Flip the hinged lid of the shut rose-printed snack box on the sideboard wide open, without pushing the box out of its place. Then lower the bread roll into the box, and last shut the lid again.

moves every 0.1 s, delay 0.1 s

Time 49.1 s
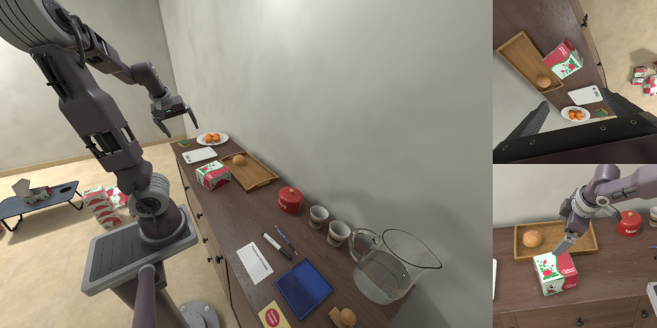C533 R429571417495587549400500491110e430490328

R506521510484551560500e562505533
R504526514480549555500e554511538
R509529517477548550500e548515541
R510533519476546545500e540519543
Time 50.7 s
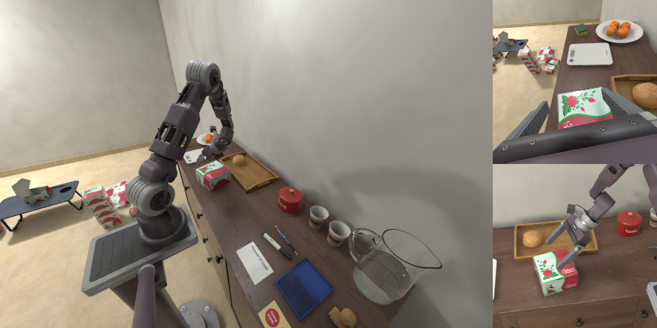C533 R445615434454570554572494569110e467513373

hold
R499518500500501500500
R499535501499502501500
R500540500
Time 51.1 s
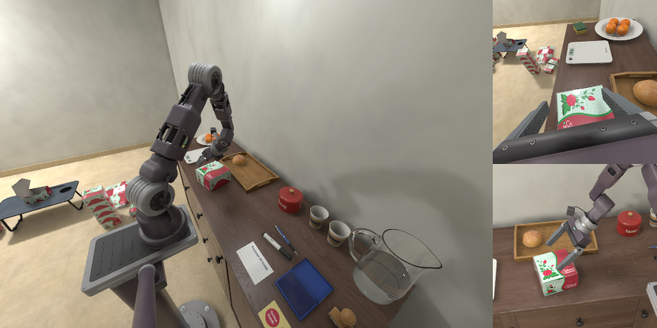C533 R445621434455571554573494568110e470518376

R500532500
R500522499
R500514500
R501508500
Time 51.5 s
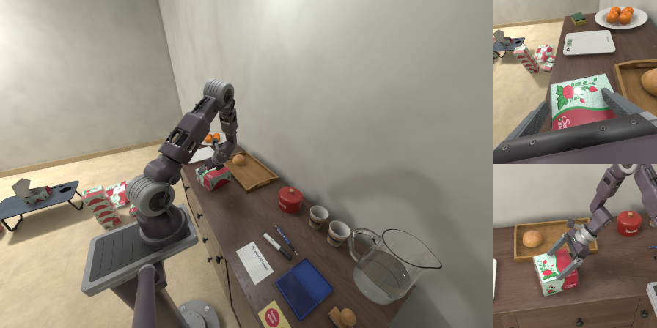C533 R445631434455571554573495568110e476526380

R500506500
hold
hold
R500503500499500501496
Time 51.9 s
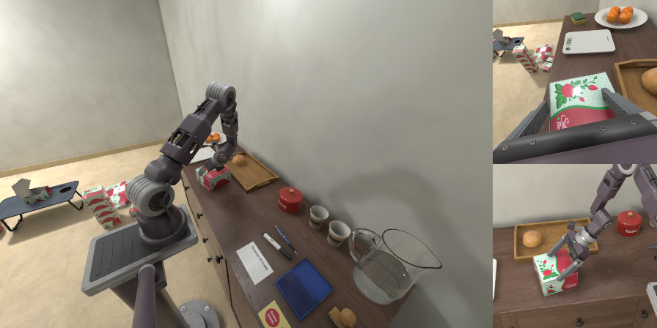C533 R445632434455570555573494568110e477527380

hold
hold
hold
R500503499498501501496
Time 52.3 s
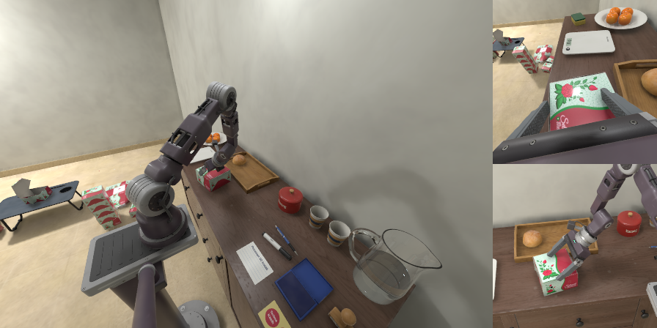C533 R445632435455570556573493568106e477527380

R500503499
hold
hold
R500503499498500500497
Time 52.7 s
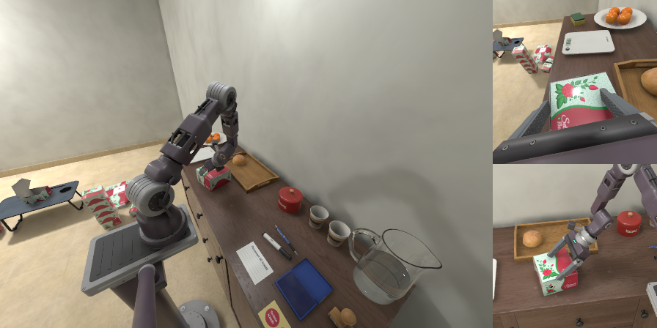C533 R445632435455570556574493567104e477527380

hold
R500503499498500501500
hold
hold
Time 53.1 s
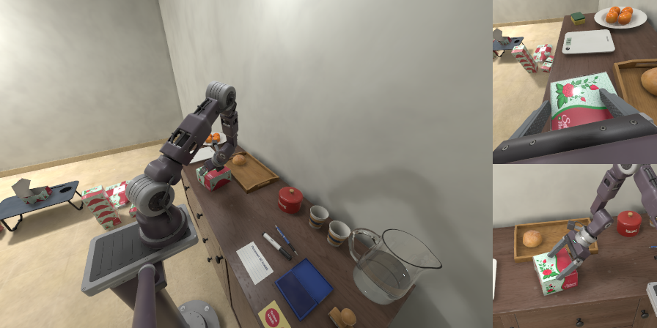C533 R445632435455570555573494568101e477527380

R500502499497500502500
R500501499496500503500
R500500499495500504500
R500499499495500504500
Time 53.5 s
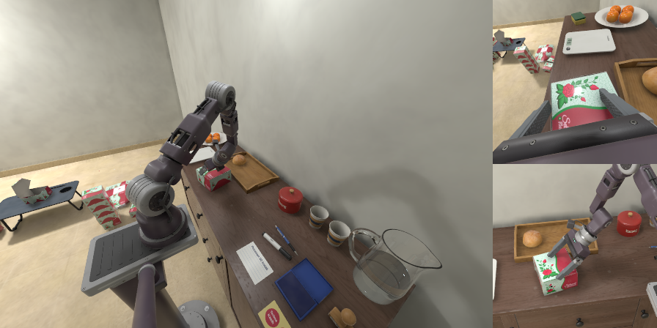C533 R445631435453570554573497568101e476526380

R500498500494501505500
R500497500494501506500
hold
hold
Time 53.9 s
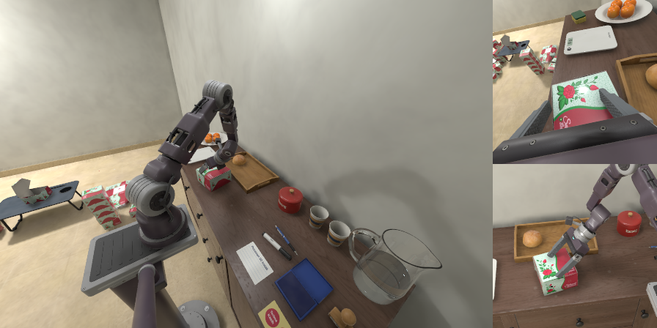C533 R445630435449570550573506568101e474526381

hold
R500498499499502494510
R501495498499504488500
R501493498500505484500
